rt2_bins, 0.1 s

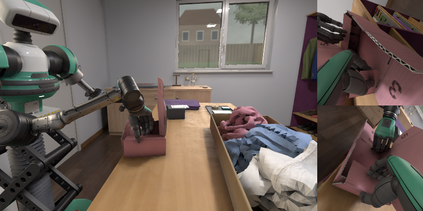R 558 -87 883, 12 5 -99, -10 99 4, 43, tips 17 17 125, 21 75 126, 4 76 125, -13 75 122, -28 77 109. L 553 127 824, 56 1 -83, -4 100 -2, 0, tips 11 -40 123, 18 -55 126, 4 -51 124, -12 -49 120, -27 -50 109. Base. Camera 709 -684 1131, -13 97 -21, 99 13 -1

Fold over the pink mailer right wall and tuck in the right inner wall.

0 127 130 128 129 128 128 181 128 128 128 128 128 128 128 128 128 128 128 128 128 128 128 127 127 127 128 129 127 255 128 128 128 128 128 128 128 128 128 128 128 128 128 128 128 128 128 128
